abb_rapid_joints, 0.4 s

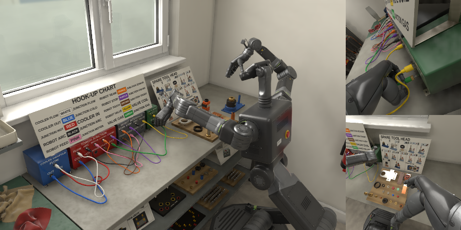R joints 144 72 -88 101 -58 95 -121, 396 -282 331, -27 55 -79, 94 -3 -34, 96, tips 15 -12 123, 21 106 124, 4 106 125, -13 107 122, -28 104 102. L joints 110 4 -115 53 -100 98 -37, 663 138 28, 20 1 -98, 5 -100 0, 0, tips 17 -38 107, 19 -54 109, 7 -45 62, -10 -43 56, -22 -42 51. Torso joints 168. Base. Camera -438 1335 974, 56 -68 -47, -76 -65 2
T_ROB_R: MoveAbsJ [143.8,71.6,-88.1,101.1,-57.9,95.4,-120.9], vmax, fine, tool0;
T_ROB_R: g_MoveTo 96.0;
T_ROB_R: Set_thumb [15.0,-12.1,123.1];
T_ROB_R: Set_index [21.1,105.7,124.2];
T_ROB_R: Set_middle [4.0,106.3,125.3];
T_ROB_R: Set_ring [-12.5,106.7,121.6];
T_ROB_R: Set_little [-28.1,104.4,102.2];
T_ROB_L: MoveAbsJ [109.6,4.1,-114.6,53.3,-100.0,98.1,-36.9], vmax, fine, tool0;
T_ROB_L: g_MoveTo 0.0;
T_ROB_L: Set_thumb [17.3,-38.0,106.9];
T_ROB_L: Set_index [18.7,-53.6,109.4];
T_ROB_L: Set_middle [6.9,-45.2,62.3];
T_ROB_L: Set_ring [-10.0,-43.0,55.5];
T_ROB_L: Set_little [-22.4,-41.9,50.7];
Set_torso [167.9];
Set_base [0.0,0.0,0.0];

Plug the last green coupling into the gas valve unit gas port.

T_ROB_R: MoveAbsJ [143.8,71.5,-88.2,101.0,-58.0,95.4,-121.0], vmax, fine, tool0;
T_ROB_R: Set_thumb [14.9,-12.0,123.1];
T_ROB_L: MoveAbsJ [109.6,4.0,-114.8,53.1,-100.9,97.1,-36.1], vmax, fine, tool0;
T_ROB_L: Set_thumb [22.3,-64.3,86.4];
T_ROB_L: Set_index [25.8,-27.7,86.0];
T_ROB_L: Set_middle [6.9,-45.2,62.2];
T_ROB_L: Set_ring [-10.2,-42.4,55.8];
T_ROB_L: Set_little [-22.1,-41.9,50.7];
Set_base [0.2,0.0,0.0];
